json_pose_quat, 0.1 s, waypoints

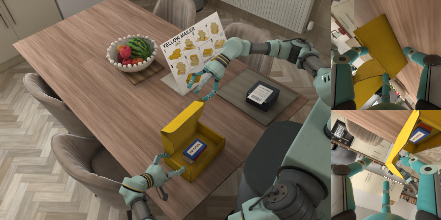R 539 -131 258, 21 84 -50, -96 26 3, 77, tips 0 -48 147, 42 24 146, -37 23 146. L 484 141 63, -8 -86 -51, 5 51 -86, 88, tips 0 52 146, 45 -26 146, -45 -26 146. Base. Camera 59 575 1127, 46 -47 -75, -78 -61 -9
{"right": {"position": [0.539, -0.131, 0.258], "rotation": [0.386, -0.520, 0.693, 0.315], "gripper": 0.077, "thumb": [0.000, -0.048, 0.147], "index": [0.042, 0.024, 0.146], "middle": [-0.037, 0.023, 0.146]}, "left": {"position": [0.484, 0.141, 0.063], "rotation": [0.023, -0.043, -0.868, 0.495], "gripper": 0.088, "thumb": [0.000, 0.052, 0.146], "index": [0.045, -0.026, 0.146], "middle": [-0.045, -0.026, 0.146]}, "base": [0.000, 0.000, 0.000]}

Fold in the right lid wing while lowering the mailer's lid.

{"right": {"position": [0.574, -0.179, 0.246], "rotation": [0.386, -0.318, 0.793, 0.348], "gripper": 0.080, "index": [0.043, 0.024, 0.146], "middle": [-0.042, 0.024, 0.147]}, "left": {"position": [0.482, 0.142, 0.045], "rotation": [0.023, -0.043, -0.877, 0.478], "gripper": 0.073, "index": [0.040, -0.002, 0.144], "middle": [-0.043, -0.007, 0.145]}, "base": [0.000, 0.000, 0.001]}
